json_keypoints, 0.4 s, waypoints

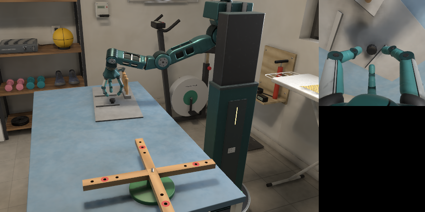R 236 570 75, 0 0 -100, -100 3 0, 56, tips 0 -36 153, 31 18 153, -32 18 152. Base. Camera -1323 877 673, 86 -33 -40, -35 -94 2
{"arm": {"points": [235.8, 569.9, 195.0, 273.9, 568.7, 75.0, 197.7, 570.7, 75.0], "thumb": [0.0, -36.4, 152.7], "index": [31.3, 18.1, 152.7], "middle": [-31.8, 18.4, 152.2]}, "base": [0.0, 0.0, 0.000]}

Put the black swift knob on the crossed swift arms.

{"arm": {"points": [235.0, 570.2, 153.0, 273.0, 568.9, 33.0, 197.0, 570.9, 33.0], "thumb": [0.0, -36.9, 152.7], "index": [31.1, 17.8, 152.6], "middle": [-31.2, 18.1, 152.2]}, "base": [0.2, 0.0, 0.000]}
